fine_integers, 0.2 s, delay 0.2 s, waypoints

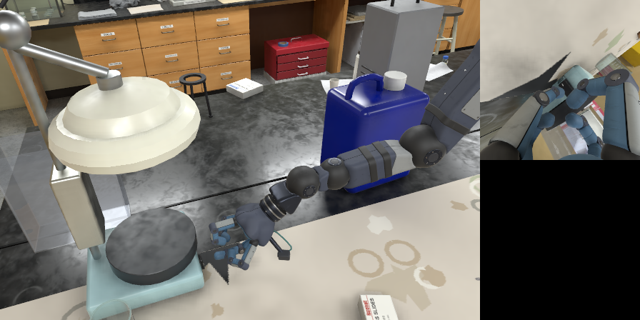R 615 -75 951, 79 -2 -61, 61 -1 79, 8, tips 0 -1 146, 23 0 109, 0 23 108, -23 0 108. Base. Camera 716 469 1591, -24 -79 -57, -95 32 -4
61477,-7541,95125,16930,16542,8032,764,0,-51,14635,2287,1,10876,22,2313,10810,-2262,-23,10788,0,0,0

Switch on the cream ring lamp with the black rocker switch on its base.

62090,-7571,94308,16938,16681,7924,845,0,-93,14609,2294,-10,10958,20,2336,10882,-2271,-19,10780,11,-6,0
